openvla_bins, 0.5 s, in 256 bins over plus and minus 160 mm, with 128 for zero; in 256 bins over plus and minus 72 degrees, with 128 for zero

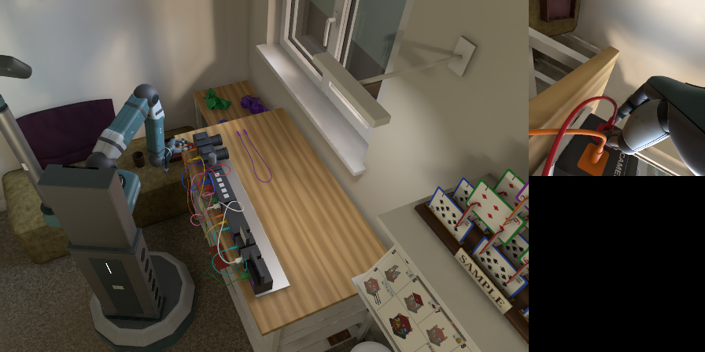R -388 -159 2138, 83 -7 55, -44 -68 58, 6, tips 16 33 124, 15 63 125, 7 44 63. Base. Camera 2351, 4 -66 -75

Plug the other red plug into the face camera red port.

129 127 127 120 125 130 0 128 128 128 128 129 128 128 128 128 128 128 128
